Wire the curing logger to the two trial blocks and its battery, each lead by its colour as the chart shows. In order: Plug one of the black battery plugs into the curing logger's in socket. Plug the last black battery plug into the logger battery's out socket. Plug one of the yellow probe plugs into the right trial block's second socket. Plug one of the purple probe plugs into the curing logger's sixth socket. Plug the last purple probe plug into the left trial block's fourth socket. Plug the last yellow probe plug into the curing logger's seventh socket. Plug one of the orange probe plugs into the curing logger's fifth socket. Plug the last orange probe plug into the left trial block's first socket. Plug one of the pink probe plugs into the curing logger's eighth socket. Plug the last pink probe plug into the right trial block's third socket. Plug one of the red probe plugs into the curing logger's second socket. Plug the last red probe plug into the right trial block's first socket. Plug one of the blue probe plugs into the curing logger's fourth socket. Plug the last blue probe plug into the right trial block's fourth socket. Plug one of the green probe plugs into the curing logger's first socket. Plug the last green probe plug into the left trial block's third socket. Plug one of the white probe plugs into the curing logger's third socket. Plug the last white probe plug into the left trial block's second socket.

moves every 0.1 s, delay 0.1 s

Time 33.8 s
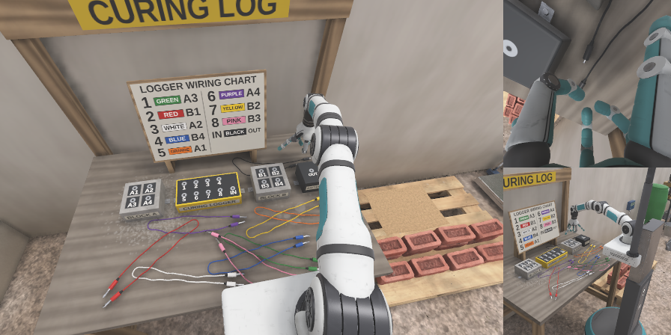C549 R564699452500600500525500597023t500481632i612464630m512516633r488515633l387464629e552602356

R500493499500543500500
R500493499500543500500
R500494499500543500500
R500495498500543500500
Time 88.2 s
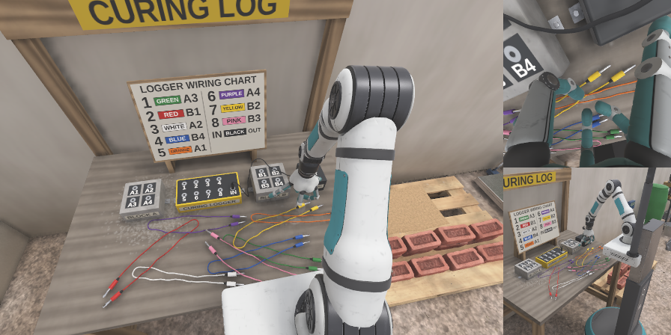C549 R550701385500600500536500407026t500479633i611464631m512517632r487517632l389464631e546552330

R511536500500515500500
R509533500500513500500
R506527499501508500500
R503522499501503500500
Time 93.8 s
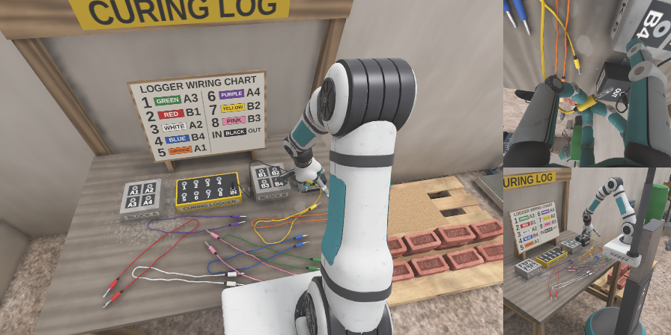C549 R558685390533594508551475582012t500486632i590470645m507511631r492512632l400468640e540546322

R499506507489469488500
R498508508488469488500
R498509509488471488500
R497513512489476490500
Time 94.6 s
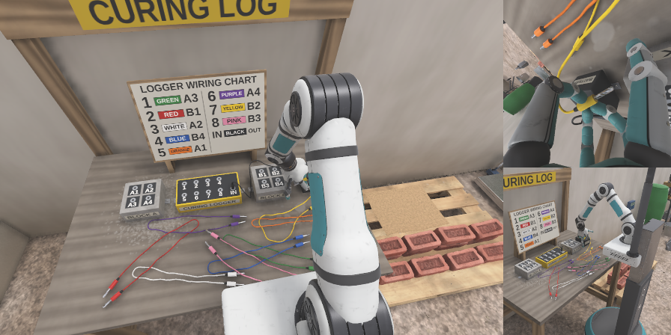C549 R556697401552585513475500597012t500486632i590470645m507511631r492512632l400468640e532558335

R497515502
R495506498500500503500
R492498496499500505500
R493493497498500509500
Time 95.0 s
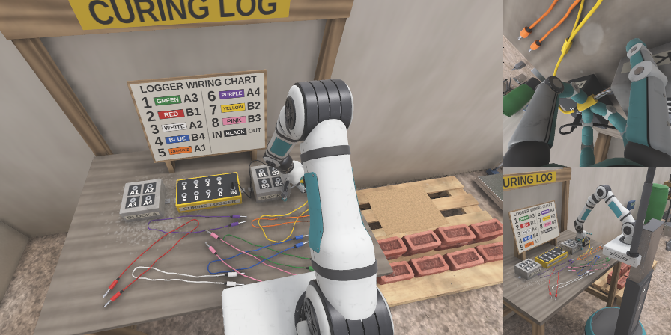C549 R553702402550586513474500597012t500486632i590470645m507511631r492512632l400468640e531563339

R494492497497500512500
R494491497496500515500
R494491497496500516500
R494492497496500516500
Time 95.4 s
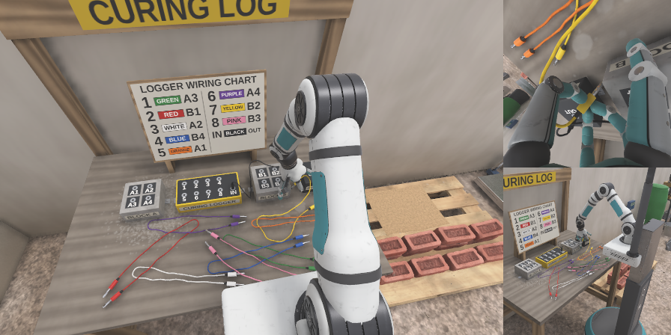C549 R550699401533594508474500597012t500486632i590470645m507512632r493512632l400468640e534558336

R494494497496500516500
R494495498496500513500
R496495499497500510500
R498489499i499501500m498498499r504494496
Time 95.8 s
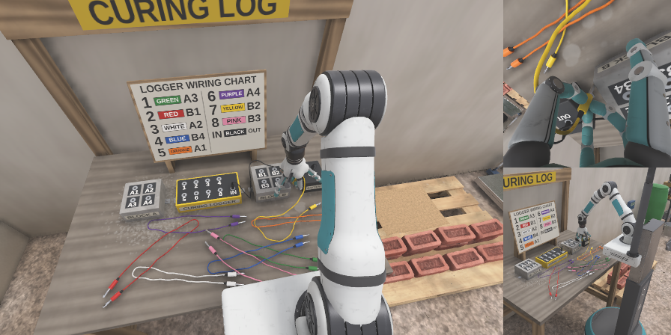C549 R546697400513599503474500597010t500487632i590470645m507509630r492512632l400468640e539556334

R500481499
R498474503
R495473510501501498500
R487480522501501496500
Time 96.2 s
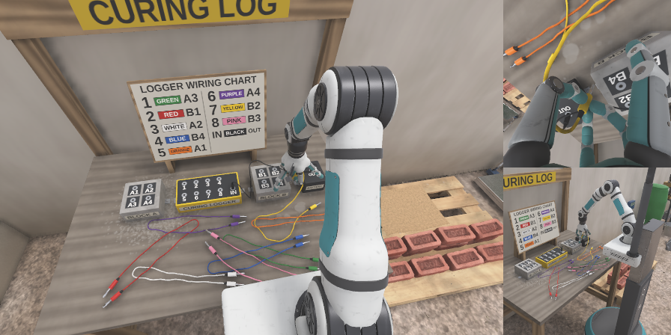C549 R545688401510599503475500597010t500487632i589471645m507509631r492511632l400468640e540552330

R479490532501501495500t500506496m498497498
R476498535501501496500
R479502531501501497500
R487507521501501498500t500505496m498498498r503495497
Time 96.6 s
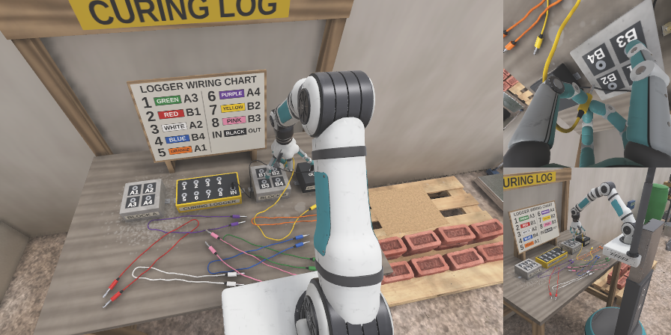C549 R537685415517599504476500597009t500487632i589471645m507509631r493511632l400468640e535556334

R493511511t500504497m499499499r502496497
R498509504
R499504501
R500500500
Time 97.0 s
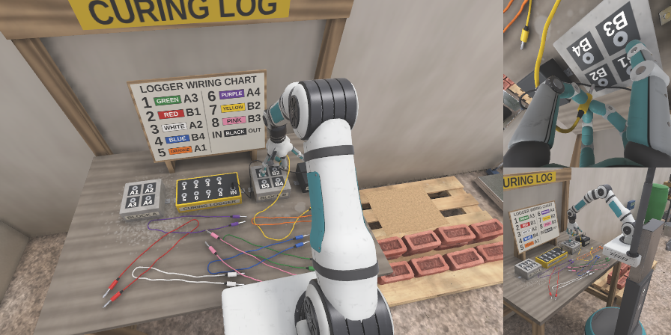C549 R533689419518598504477500597010t500487632i589471645m507509631r492512632l400468640e533562339

hold
R501499499500500499500
hold
hold
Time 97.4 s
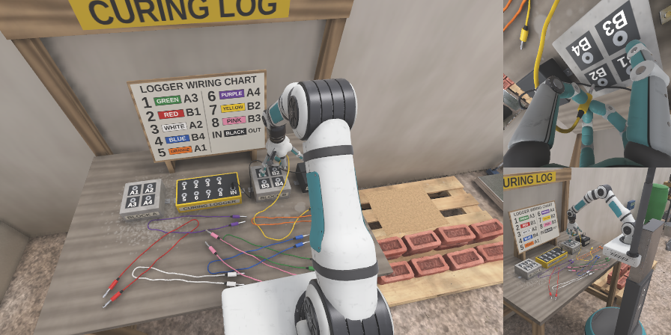C549 R533689420519598504477500597010t500487632i589471645m507509631r492512632l400468640e532563339

R494507503
R488514507
R491513506
R499508504
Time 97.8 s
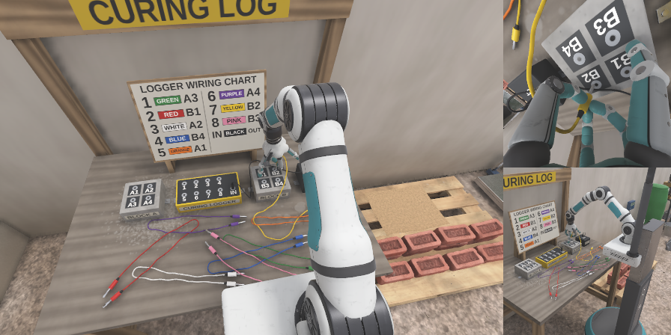C549 R530693422519598504477501597010t500487632i589471645m507509631r492512632l400468640e531566341

R503505502
R503504502
R501502501500500501500
R499501499500500502500
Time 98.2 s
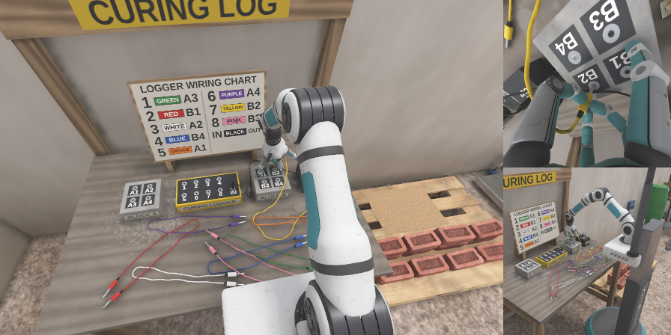C549 R530696423519598504477500597010t500487632i589471645m507509631r492512632l400468640e530569343

R497502498500500503500
R496502497499500504500t500505496m498498498r503495496
R496503497499500504500t500506496m498497498r504494496
R497503498500500503500
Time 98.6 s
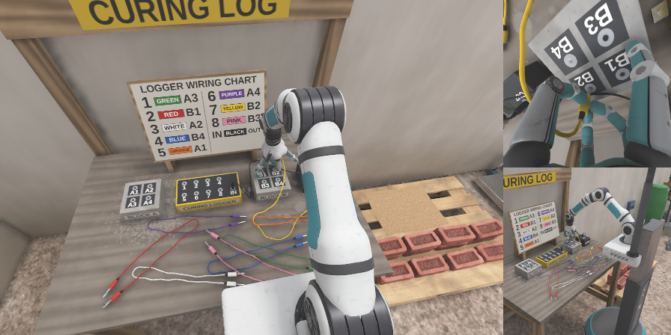C549 R528696423514599503477500597009t500487632i589471645m507509630r492512632l400468640e531569343

R499502499500500502500
hold
hold
R501503499500500502500t500507495i501499500m497497497r504493495l500499499
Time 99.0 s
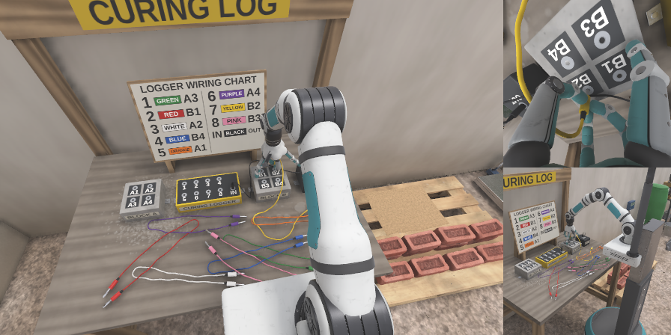C549 R527697423512599503477500597009t500487632i589471645m507509630r493512632l400468640e531569344

R501505499499500504500t500512491i502499499m494494494r506489492l499499499
R501506499499500505500t500513490i501500500m494493493r507488491
R502506499499500504500t500510493m495494495r505491494l498499499
R502504499499500503500t500503498m499498499r502497498l499500499
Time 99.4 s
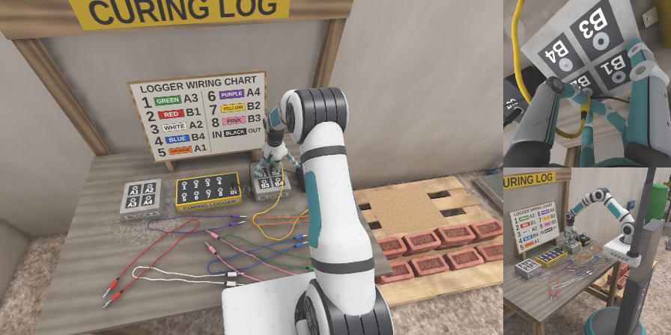C549 R527699423507600502477500597009t500488632i591471644m506509630r493512632l402468642e532570344

R502500499t500499500i499500500m501500500r500501500
R503493499499500503500m501501500
R503485499499500504500t500499500r499501500
R502481499500500503500t500499500m500501500
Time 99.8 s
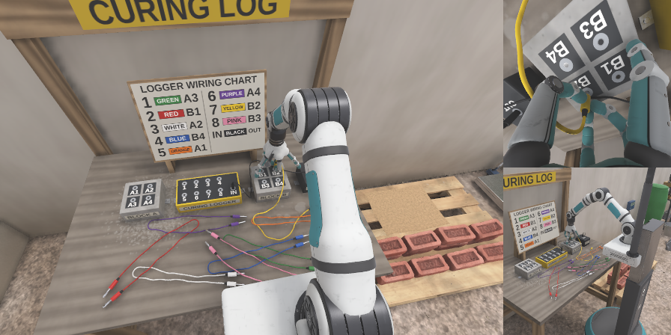C549 R528698422504600500477500597011t500486632i590471645m508509631r493513632l402468641e534570344

R501482499500500502500t500497499m501503499r498502499
R501489499t500496500i503499499m502503500r498502500l498499499
Ri511496494m502503501l493498495
Ri513496492m502503502r498501501l490497492
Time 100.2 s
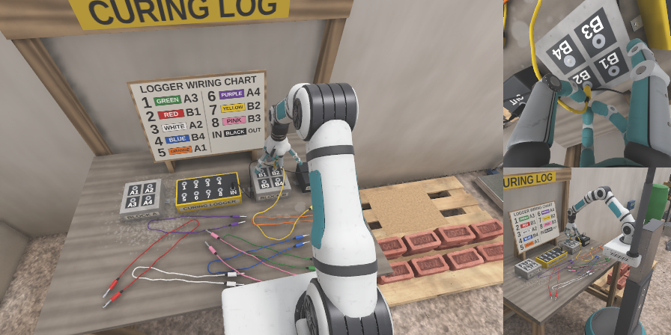C549 R528692422501600500477500597017t500483632i592470644m509512631r491515632l400467640e535566342

Rt500502500i519494486m500501502r499499501l489496490
Rt500505500m498497501r502496501
hold
Rt500505500m497496500r503496500
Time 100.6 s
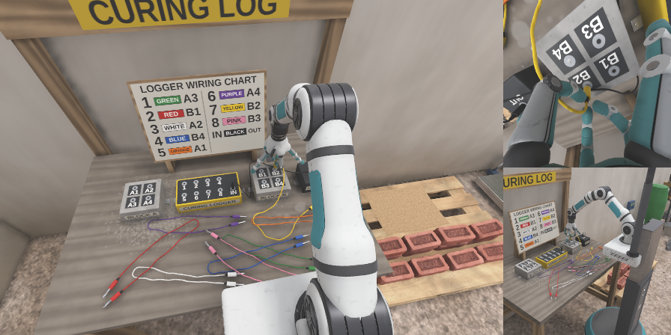C549 R528692422501600500477500597015t500485632i611464631m509512633r491513633l392465634e535566342

Rt500505500m497496500r503496500
Rt500505500m497496500r503496500l496499496
Rt500505500m497496500r503495500
Rt500505500m496495500r504495500
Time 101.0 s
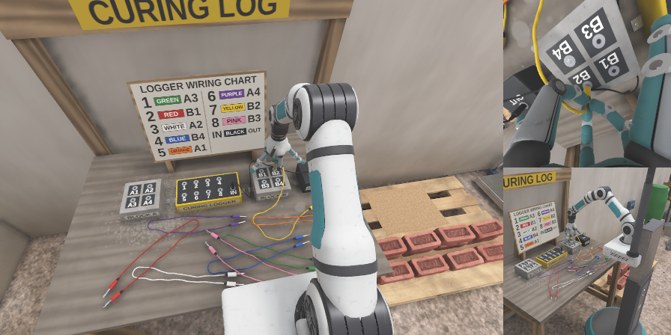C549 R528692422501600500477500597005t500490632i612464629m507508633r493509633l391464633e535566342

Rt500499500m495495502r501499499
Rt500504496i499500501m497496496r504496495l497499497
R501501499t500506496i497501503m497496495r504495495l498500498
R501505499l499500499
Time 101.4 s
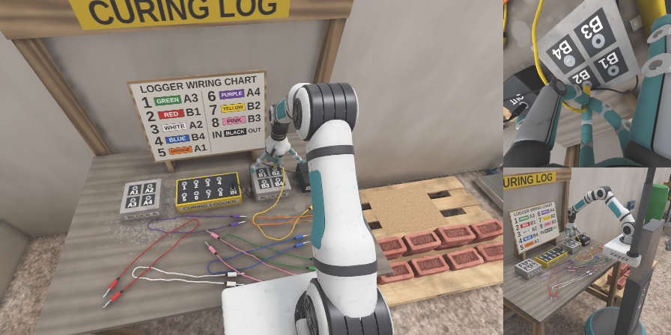C549 R528691422501600500477500597001t500491633i612464630m505505634r494507634l391465633e535566342

R501508499i496501504l499500499
R501512499t500506496i495501504m496496496r504495496l499499499
R501515499t500507496i496501503r504494496
R501518498t500508495i498501501m495495495l499499499
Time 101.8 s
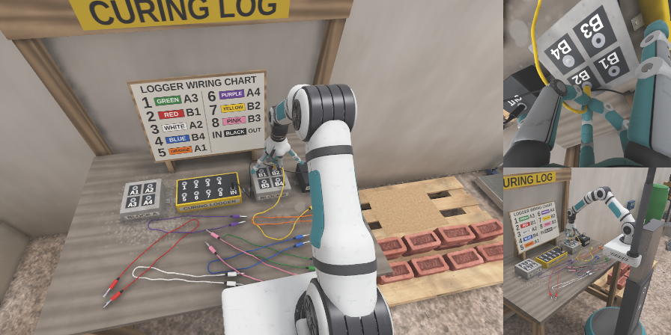C549 R528693423501600501477500597002t500491633i607465634m506506633r495508633l394465635e535567343

R501518498i497501502r505493496l499500499
R501512499
Rt500510494i496501503m494493494r506492494l499500500
hold
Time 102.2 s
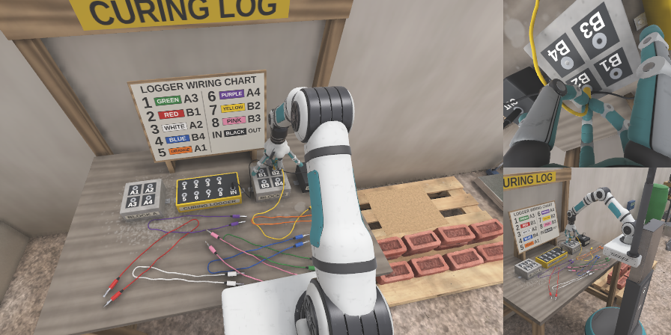C549 R528696424501600501477500597003t500491633i604466636m506507633r494508633l395466636e535569345

Rt500511493i497501502m493492493l499500499
Ri497501502r506491493l502501502
R502511498t500512492i497501502r507491493l504501503
R502514498i497501502m492491492r507490492
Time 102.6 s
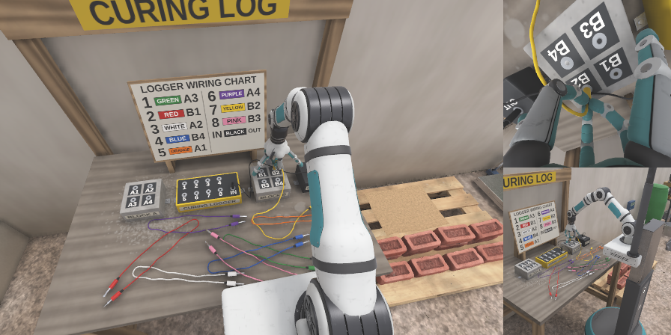C549 R528696424501600501477500597003t500491633i600467639m506507633r494508633l395466636e535569345

R501515499t500513491i497501502l501500501
Ri497501502m491491492l502501501
Rt500513491r508490492
Rt500514490i497501501m491490491r508489491
Ri497501501l504501502
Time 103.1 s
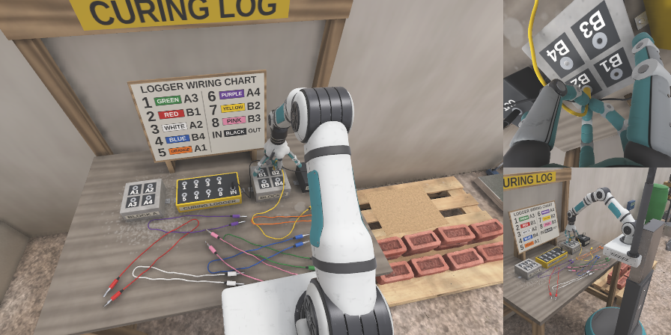C549 R528696424500600501477499597002t500491633i597468641m506506633r494507633l400467639e535569345

R502510498t500513491i500501500m492491492r507490492l503501502
R502506498t500505495i507498496m496497495r503497495l496499497
R502502498t500494499i512496493m502505499r497505499l489496492
R501499498t500490500i515495489m505509500r494508500l488496491
R501489498t500489502i512496490m505510502r494509502l490497492
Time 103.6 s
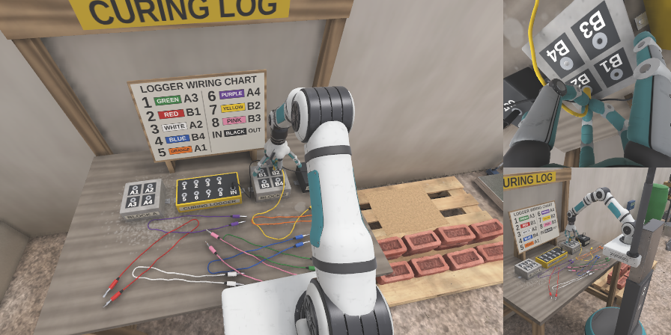C549 R528697423500600501477499597003t500491632i598468640m507507632r494508632l400468639e535569344

R501475498t500492502r496505502
R501462499500499501500t500498501m501502501l497499497
R500452498500498501500t500497500m502502500r498503500
R495453492500491500500t500494499m504505499r496505500
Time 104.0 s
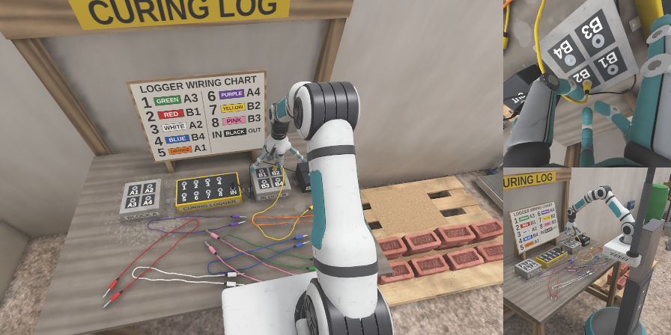C549 R528687422500600500477500597024t500480633i613464629m511516633r489516633l388464630e535564340

R484467479500478500500t500491500m506507500r494508500
R477485470500469500500t500490501m507509501r494509501
R475498469500466500500t500490505m507509505r493509505
R478505472499466500500t500493504m505507505r495507505
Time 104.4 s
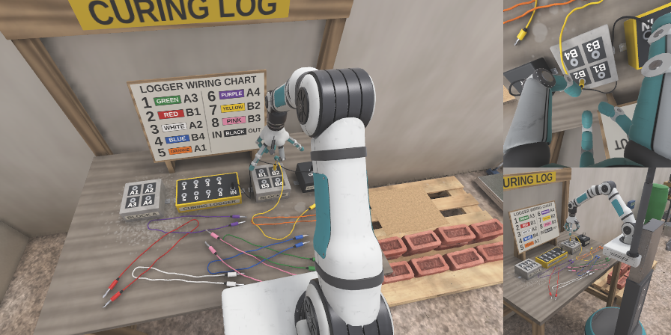C549 R522673415500600501450499587041t500471633i613463629m517522633r484523633l387463629e533553331

R480507474499466500500
R481506475500465500500
R482505475500465500500
R483504476500466500500
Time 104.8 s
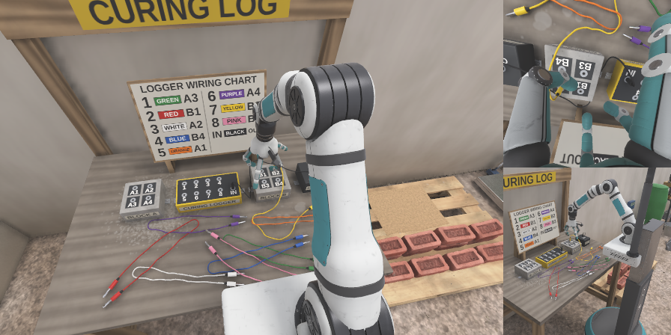C549 R512676403500600500413500550056t500464637i613463629m521529638r479529638l387463629e529549325

R483505477500466500500
R484505479500465500500t500499501
R484505478499465500500
R484504478499466500500
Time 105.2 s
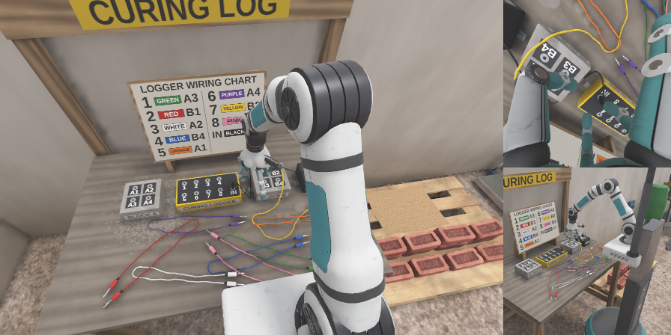C549 R504678394500600501400500499057t500464637i613463629m521529638r479529638l387463629e526547321

R484504478500466501500
R484505478500466501500
R484505478500466500500
R483505477500465500500
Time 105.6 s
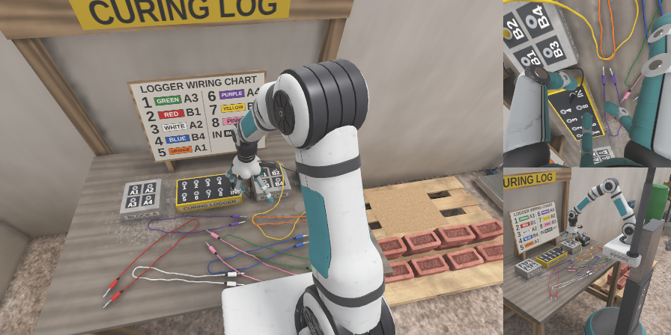C549 R496681385500600500414500449057t500463638i613463629m521529638r479529638l387463629e523545318

R482505477500465500500
R482505476500466500500
R482506475500466501500
R483512476499466501500
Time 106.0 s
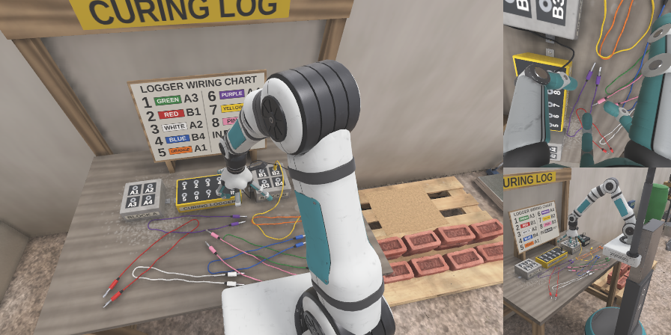C549 R488683375501600500451501413057t500463638i613463629m521529638r479529638l387463629e519544314

R485522480500466500500
R490533485500468500500
R496540492500472501500
R500536498500480501500
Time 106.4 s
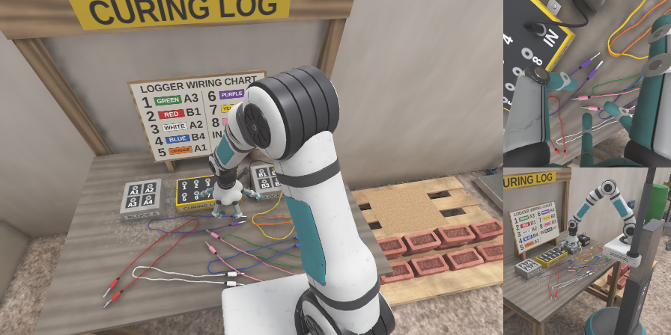C549 R481693367500600500500500400057t500463638i613463629m521529638r479529638l387463629e513547316

R501520499500490500500
R501505499500497500500
hold
hold
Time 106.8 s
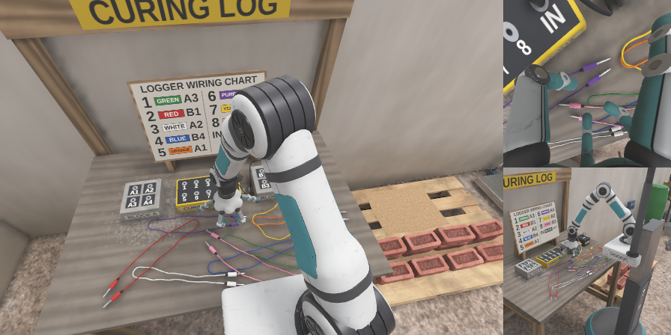C549 R481703366500600500519500402057t500463638i613463629m521529638r479529638l387463629e509553321

hold
hold
hold
R496509492500505500500t500504496m498498496r502497496
R492520485500510500500t500507494m496495495r504495495
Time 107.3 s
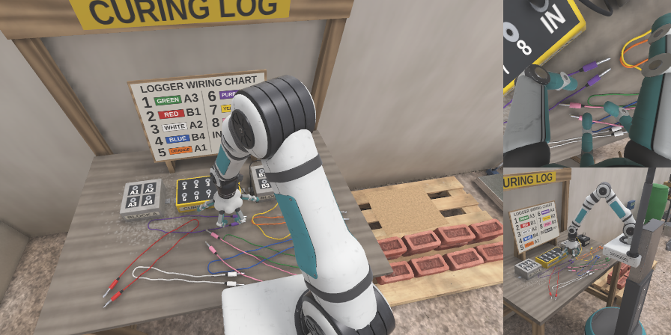C549 R481703366500600500518500402057t500463638i613463629m521529638r479529638l387463629e509553322

R493527488500510500500t500510496m495493496r505492496
R497530495500507500500t500509498m494492498r506491498
R501527498500504501500m496495499r504495499
R501521499m497495499r504496499
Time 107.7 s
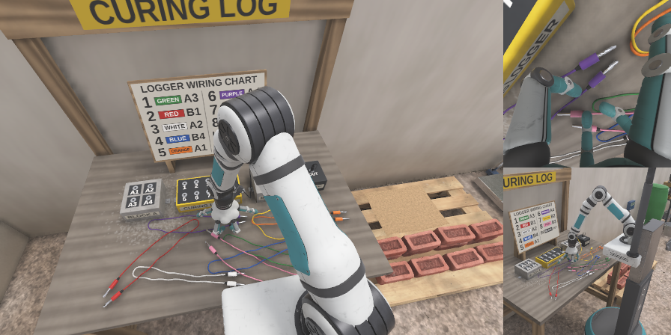C549 R478716362501600499505499400036t500474633i613463629m515521633r485521633l387463629e504560326

R501511499t500502500m498496500r502497500
R501504499t500502500m500499500r500499500
R501502499t500504498i499500502m499500499r500499499l501500501
R501505499t500501500i500500501m499499500r501499500l499500500
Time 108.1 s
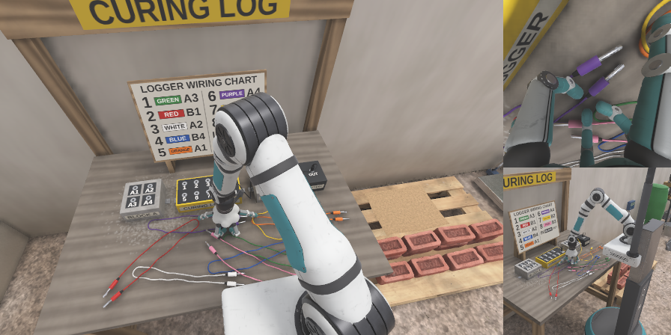C549 R478721362500600500505500400029t500477633i613463629m514518633r487518633l387463629e502564328

R501505500t500501499m499499499r501499499l500500501
R501503500t500503498i497501502m498497498r502497498l504501504
Rt500500501i500500499m500499500r500500501l501500500
R501500499t500501500i499500501m499499500r501499500l500500499
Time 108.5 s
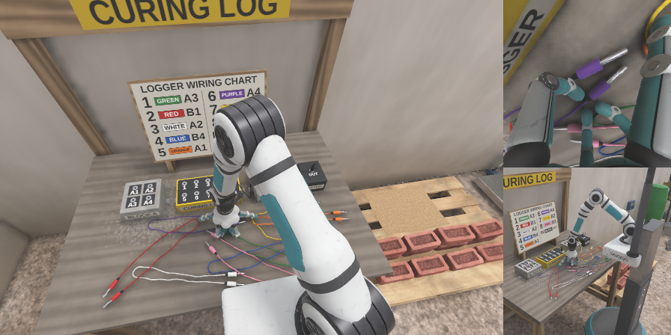C549 R478723362500600500505500400024t500480631i612464629m512516631r488516631l389464631e501566329

Rt500499501i501500500m500501501r500501501l498500498
Rt500501501m500500501r501499501l497499497
Rt500504501m498497501r502497501
Rr503496500
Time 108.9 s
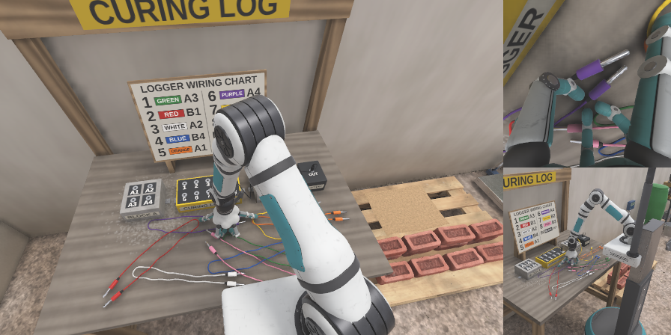C549 R478723362500600500505500400024t500480632i613463629m512517632r488516633l390464632e501566329

Rt500505500m497496500r503496500
Rt500505500m497496500r503496500
Rt500505500m497496500r503496500
Rt500505500m497496500r503496500
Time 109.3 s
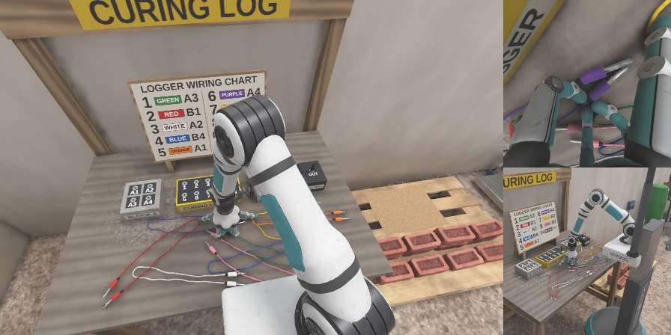C549 R478723362500600500505500400012t500487633i613464629m509512633r492511633l390464632e501566329

Rt500505500m497496500r503496500
Rt500505500m497496500r503496500
Rt500501500m499500500r504495500
Rt500500499r504495501
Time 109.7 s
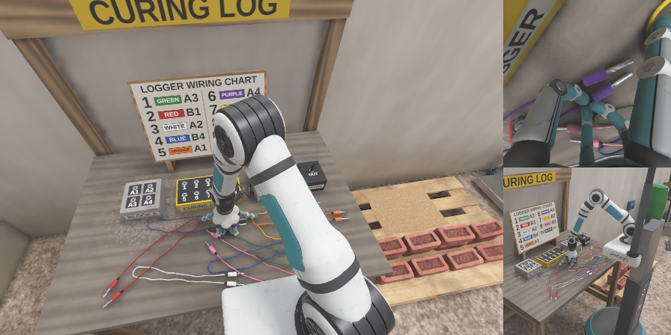C549 R478722362500600500505500400005t500491633i613464629m507509633r493508634l390464632e501566329

Rr505494501
Rr505494500
Rt500503498m498498498r502499498
Rt500506495i498500502m496496496r503498495l499500499
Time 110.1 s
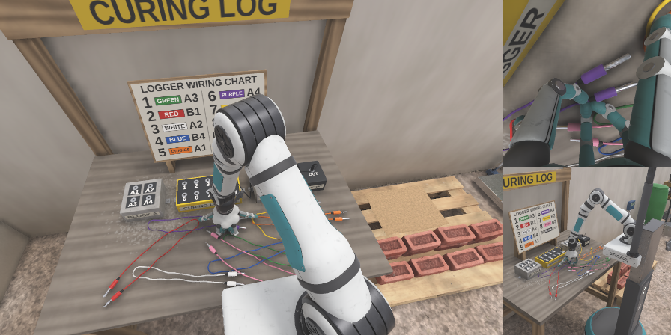C549 R478722362500600500505500400003t500489634i613464629m507510634r496503635l390464632e501566330

Rt500509494i495501505m495494495r505496494l503501502
Rt500508494i492502507m495494495r505495494l505502504
Rl506502504
Ri491502507l505502504
